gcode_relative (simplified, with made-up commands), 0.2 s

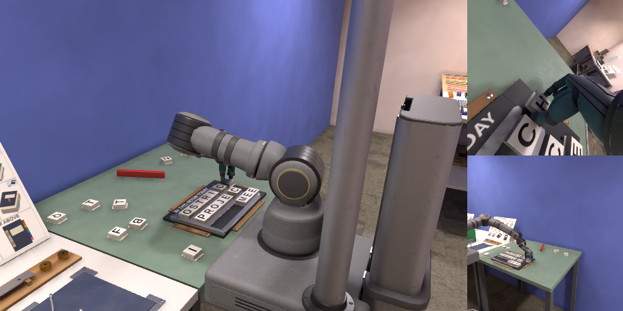R 414 -380 25, 0 0 -100, 0 -100 0, 23, tips 13 14 105, 13 63 106, 5 38 53. Base. Camera -136 708 587, 41 -84 -35, -89 -45 3

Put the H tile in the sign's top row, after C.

G91 G1 X-0.2 Y9.8 Z0.2 A0.0 B0.0 C0.0 S28.5
M100 (thumb) 0.1 -3.5 0.0
M100 (index) -0.6 3.8 0.0
M100 (middle) 0.0 -1.0 3.3
